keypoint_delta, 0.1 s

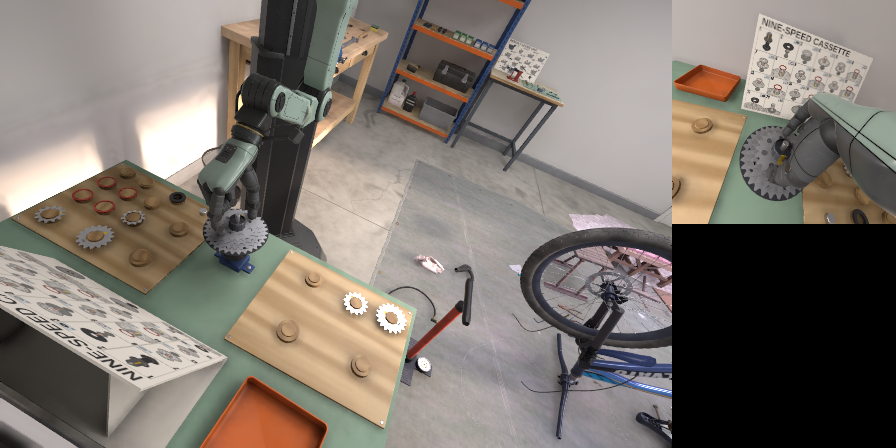R -83 498 472, 22 96 -18, -62 -1 -79, 40, tips 20 16 148, 20 96 150, 8 53 79, -13 50 71. Base. Camera 637, 18 68 71, 97 -26 0

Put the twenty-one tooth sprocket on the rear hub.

R500500500503500504497500496t500495502i500507501m500500503r500500501 B500500500
